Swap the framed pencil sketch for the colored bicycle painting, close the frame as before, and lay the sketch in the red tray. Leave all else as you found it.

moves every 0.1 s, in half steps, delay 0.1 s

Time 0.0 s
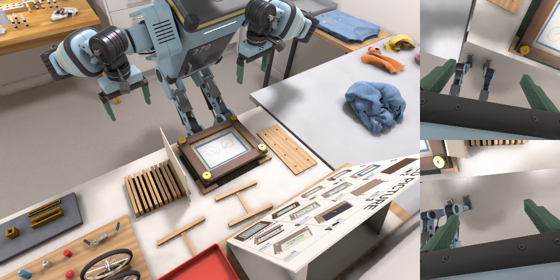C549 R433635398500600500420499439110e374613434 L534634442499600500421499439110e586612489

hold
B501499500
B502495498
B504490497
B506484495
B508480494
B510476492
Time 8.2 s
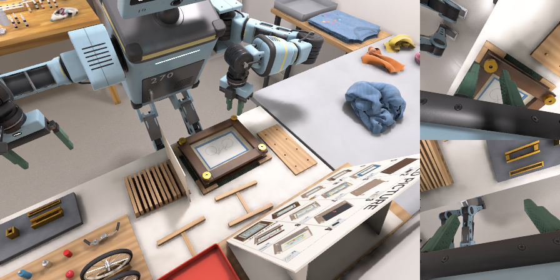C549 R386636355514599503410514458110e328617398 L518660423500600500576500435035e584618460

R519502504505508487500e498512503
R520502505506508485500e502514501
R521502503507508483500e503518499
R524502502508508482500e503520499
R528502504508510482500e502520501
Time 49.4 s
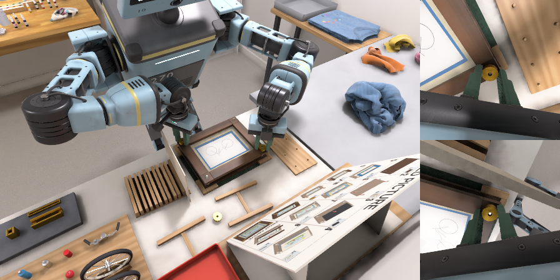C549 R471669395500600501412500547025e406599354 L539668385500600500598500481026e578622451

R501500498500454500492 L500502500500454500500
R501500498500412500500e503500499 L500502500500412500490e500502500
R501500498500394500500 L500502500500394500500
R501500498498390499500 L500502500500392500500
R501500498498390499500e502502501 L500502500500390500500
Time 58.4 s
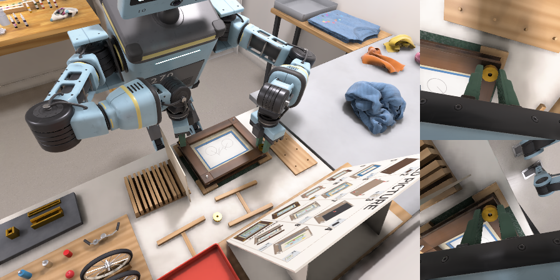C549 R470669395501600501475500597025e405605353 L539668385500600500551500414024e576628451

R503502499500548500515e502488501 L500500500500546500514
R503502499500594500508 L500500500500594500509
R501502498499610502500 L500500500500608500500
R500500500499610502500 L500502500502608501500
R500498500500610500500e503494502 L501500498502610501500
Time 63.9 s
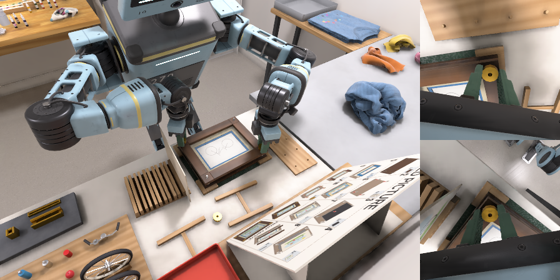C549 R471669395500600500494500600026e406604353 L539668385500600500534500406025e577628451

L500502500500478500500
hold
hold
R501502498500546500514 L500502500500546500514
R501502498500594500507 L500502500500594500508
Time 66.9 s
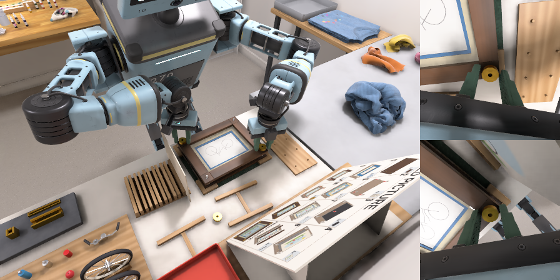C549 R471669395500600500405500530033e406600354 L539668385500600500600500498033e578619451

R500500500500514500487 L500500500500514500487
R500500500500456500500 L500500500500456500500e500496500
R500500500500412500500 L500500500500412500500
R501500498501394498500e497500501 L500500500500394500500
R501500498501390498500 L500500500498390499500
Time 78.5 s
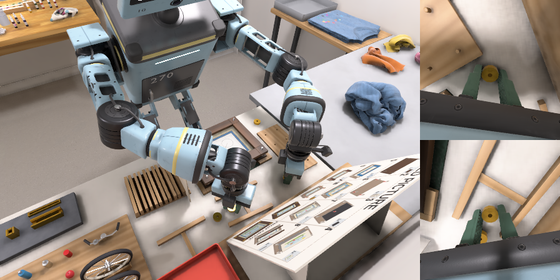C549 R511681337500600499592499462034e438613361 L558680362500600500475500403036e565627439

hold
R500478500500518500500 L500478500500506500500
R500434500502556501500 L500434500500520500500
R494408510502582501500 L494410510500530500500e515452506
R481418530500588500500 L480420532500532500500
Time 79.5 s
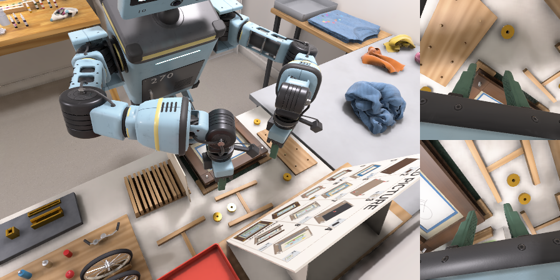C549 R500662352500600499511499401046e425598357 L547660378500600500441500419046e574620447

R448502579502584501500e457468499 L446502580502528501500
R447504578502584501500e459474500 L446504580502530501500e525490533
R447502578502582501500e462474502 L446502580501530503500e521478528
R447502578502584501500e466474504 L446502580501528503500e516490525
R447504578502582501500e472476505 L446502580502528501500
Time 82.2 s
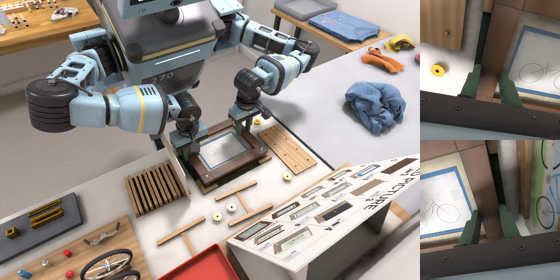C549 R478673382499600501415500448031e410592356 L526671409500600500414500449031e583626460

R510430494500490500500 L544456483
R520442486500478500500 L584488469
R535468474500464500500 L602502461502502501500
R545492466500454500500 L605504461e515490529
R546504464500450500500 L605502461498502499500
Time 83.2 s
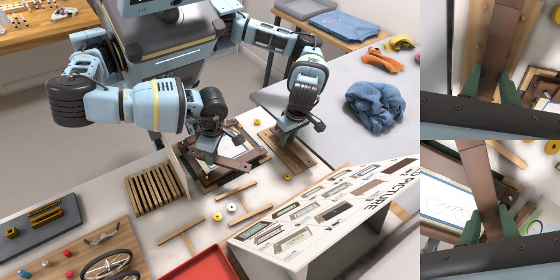C549 R498659367499600500470500405031e421591358 L564674395499600501413500451031e587623468

R546502464499448497500 L498518499
R547504462499448497500 L497512501
R548504463498448499500e549514514 L497506501
R546506464498450499500
R542512466498452499500
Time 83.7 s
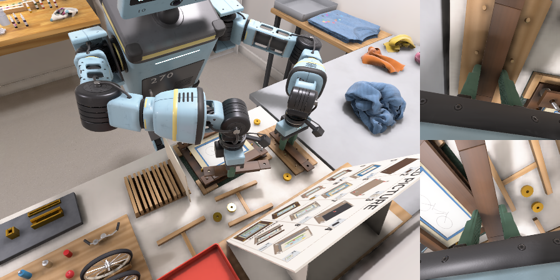C549 R511660358499600500519500402031e433597360 L564677395500600500413500452031e587626468

R535528471498456499500
R524562482500472500500
R513584489e518544505
R505568496
R501534498
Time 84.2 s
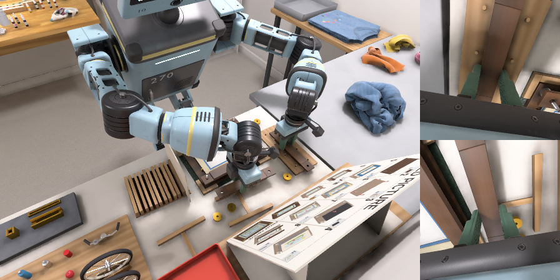C549 R518675352499600500544501410031e442606363 L564677395500600500413500451031e587626468

R498518499
R500512500
R500506500
hold
hold
R500506500501500498515 L500506500500500500515
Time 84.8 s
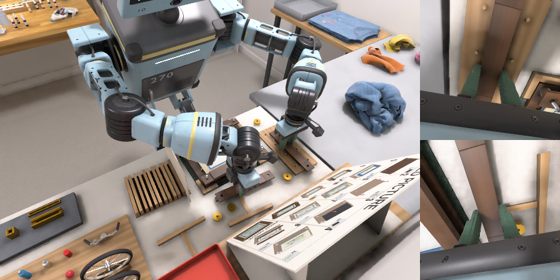C549 R518678352499600500543500410031e443609364 L564677395500600500413500451031e586626468

hold
hold
hold
R500476500 L497484501500514500500
R499436502500498500500 L497454501502536501500
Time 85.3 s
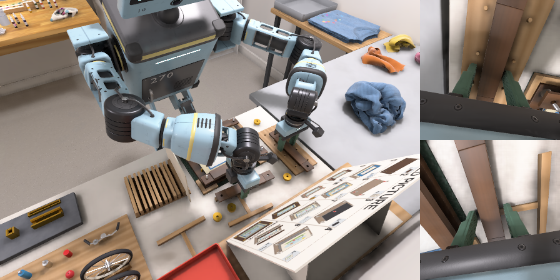C549 R518678352500600500543500410046e443609363 L564678395500600500412500453046e587626468

R491418516500496500500e481450496 L495432497500552500500
R476430539500496500500e467450488 L490430494500556500500
R461456561500496500500e455460486 L475444488502556501500e491468474
R452482572500496500500e452472484 L455464479502558501500e484478463
R448498579e455482486 L440482473500558500500e477490455
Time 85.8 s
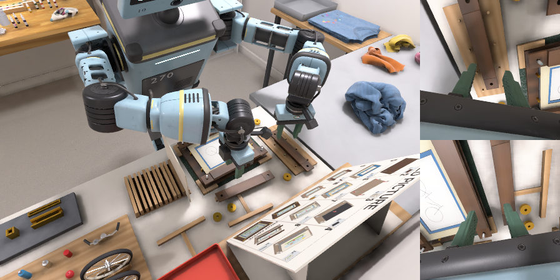C549 R510662364500600499547499412046e433597360 L558661392500600501400500507046e585618463

R447504581502496501500e460486489 L436496471500556500500e474496453
R448502583502496501500e467486493 L436502471500556500500e474498457
R448504583502496501500e473490494 L433502471500556500500
R449504582500496500500e477488496 L433502471500556500500
R447502581500496500500e486484501 L434502470500558500500
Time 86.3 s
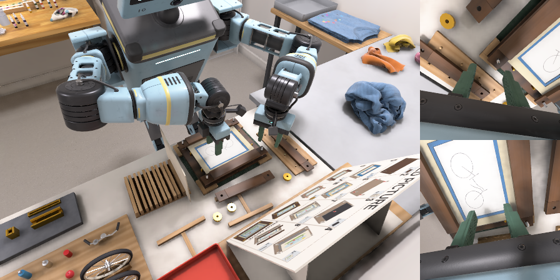C549 R497662384500600499550499413046e425594358 L542661385501600501415500553046e579617452

R446502582502496501500 L436502471499558502500
R448502583502496501500 L436502471500556500500
R462502563 L450502479500542500500
R482502529 L476500489500520500500
hold
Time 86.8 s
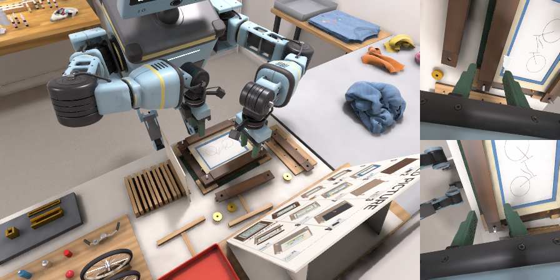C549 R483663403500600499552499415046e422591358 L526661377501600500449500586046e569617441

hold
hold
R502528501 L499530502499500502500
R503554499502498501500 L500556504
R503550499e511524497 L501550503
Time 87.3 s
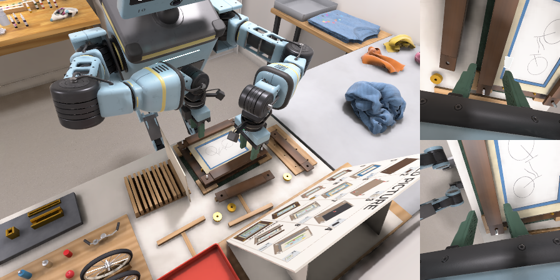C549 R484667403500600500552500415046e423592358 L526666378500600500449500586046e569618440

R500530500 L500528500
R500514500 L500514500
R500506500 L500508500
L500504500500498500500
R500502500
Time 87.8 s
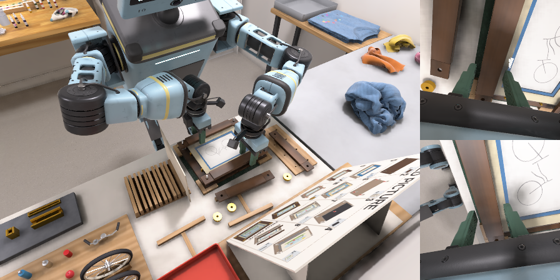C549 R484673403500600500553501415046e424596358 L526672378500600500449500586046e569623441

hold
R500500500500500500478 L500500500500500500478
hold
hold
hold
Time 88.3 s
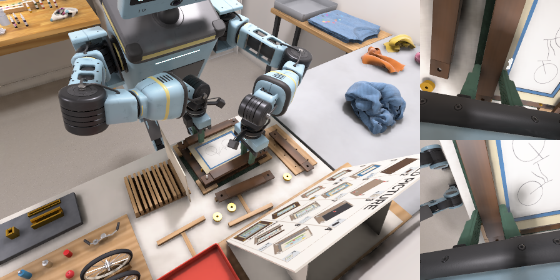C549 R484673403500600501553501415031e425597357 L526672378500600500448500586031e569623441

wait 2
R500500500500500500490 L500468500500500500490
L502440501500498500500e504464500
L515454511500480500500
R500494500 L530484524500460500500
R500468500 L537498528499452502500
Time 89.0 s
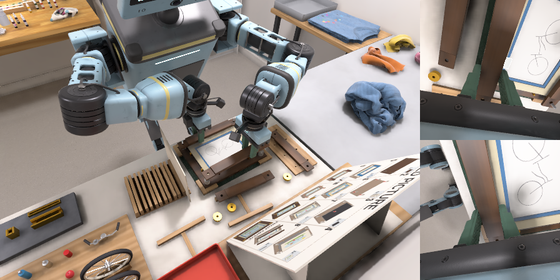C549 R484673403500600501553501415031e425597358 L527664379500600500443500582031e570618442

R503444495 L537498528499452502500
R517456461500502500500 L535496527500452500500
R534482423500504500500e486498497 L536498525500452500500
R541496408500506500500e495508497 L538500526502452501500
R542498406500506500500e501508498 L537500528502452501500
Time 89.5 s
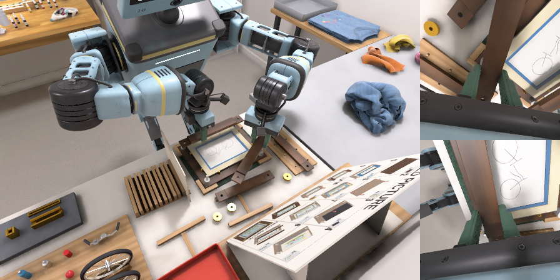C549 R488664395499600501551501414031e422593357 L537663386500600499412500548031e578619451

R542498409500506500500e507510499 L537498528500452500500
R542498406498504499500e515512502 L537496528500452500500e521494535
R542498406498504499500e521514503 L537498528500452500500e520494534
R543496407498506499500e528514504 L535498527500452500500e518496533
R542498409498506499500e535514508 L537500528500452500500
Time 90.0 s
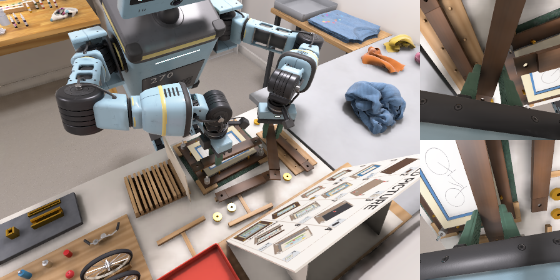C549 R501664366499600501546501411031e426597358 L549662395500600499400500498031e585619463

R540502413498504499500e538516510 L537498528500452500500
R531532433e536528509 L534500526500452500500
R522558457498502499500 L531508522500454500500
R510554478 L522538517501468498500
R504532493 L515560511501484498500
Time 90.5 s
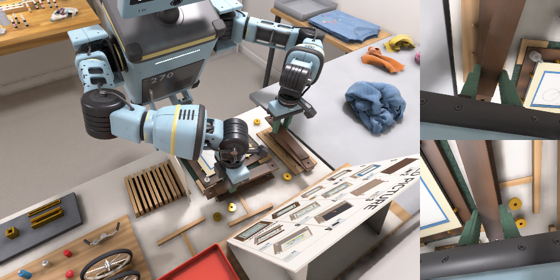C549 R510672349499600501544501410031e435605360 L558664402500600499411500455031e589620472

R500518500 L508552507500494500500
R501512503 L503530502
L500516500
R500502500 L500512500
L500506500
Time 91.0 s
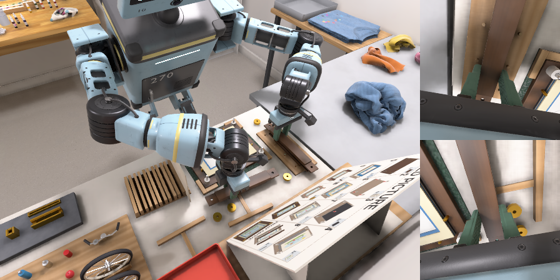C549 R510675348500600500544500410031e435607360 L559674403500600500413500451031e589624474

hold
hold
R500502500500500500515 L500502500500500500515
hold
hold
hold
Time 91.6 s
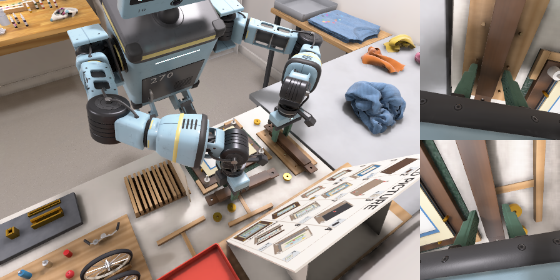C549 R510675348500600500544500410046e435607360 L559675403500600500413500451046e589625474

R501476503 L500484500
R500434504 L500454500
R502420513500508500540e498454503 L496438502499500502486
R507444525497522501540e504462509 L490440506498500503500
R510474535496532502540e511474509 L484456507494500510500
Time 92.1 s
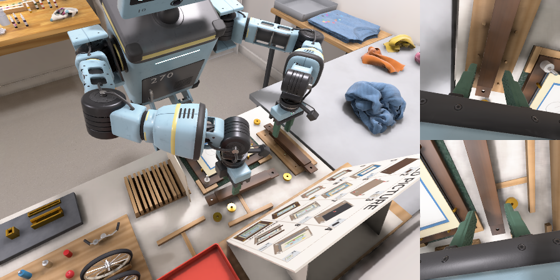C549 R510664349500600500541500409056e434601360 L559667403499600499413499451038e589622474

R511492538496538502530 L481476505487498523500
R511498541496542502500 L482490504483498530500
R511502545496542502500 L481496505481500533500
R513502546495540502500 L479496504481500533500
R512504544495540502500 L478496506483500534500e507514548
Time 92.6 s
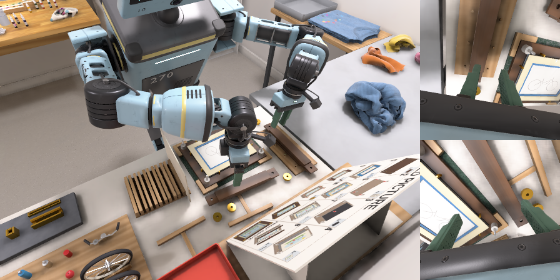C549 R513661362497600496502496400100e438596363 L554660405476596485417472453032e592623485

R511504545495542502500e523484516 L475498507483500534500e506510550
R511502545496542502500e524482518 L477498508482498531500
R513500546496542502500 L476498510482498531500
R510504547496542502500 L476498510481500533500
R511502545495540502500 L477496508481500533500
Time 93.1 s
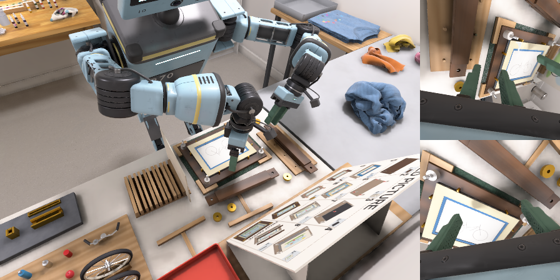C549 R516662373494600493467491406100e444593367 L548659407451582471429443459032e593626496

R511502545495540502500 L476496510481498533500
R510502547496542502500 L478496511482498531500
R510504547496542502500 L479496509482500531500
R511504545495542502500e529488526 L479496509483500534500
R510506543495542502500 L478496511483500534500
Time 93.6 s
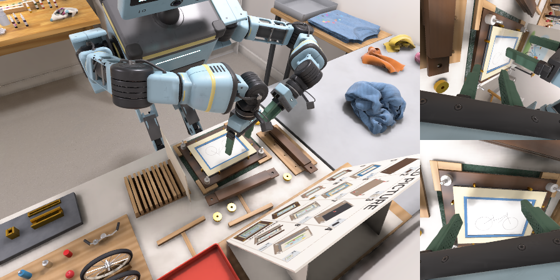C549 R519663386489599491433486427100e451591372 L541658409430558458450418471032e592631508

R509520537496534502500 L480496511481500533500
R508550527499522502500 L480496511481498533500
R505554516500512500500 L487496506486498524500
R501534507500506500500 L494498503494500510500
R500514500 L497498501
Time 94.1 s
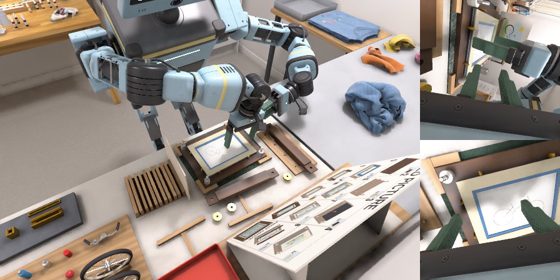C549 R521672395485599492416483448100e458595377 L536657412417527450477404486032e589636516

R501506498
R500504500
hold
hold
hold
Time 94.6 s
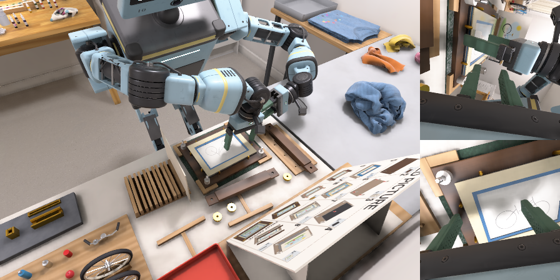C549 R521673395485599492416483449100e458595377 L536657412417527451477404486032e589636516

hold
R494500494498500499500
R489500491497500501500
R489500491e494488499
R492500493e495494497
R493500496e496500495
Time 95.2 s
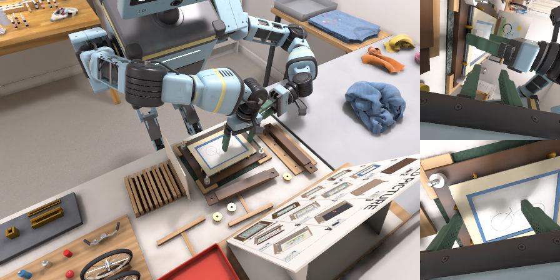C549 R518673393485598491416482449100e457594376 L536657412417527451477404486032e589637516

R493500496e493494496
R495498497e495496497
R497494498
R497490498
R497484498
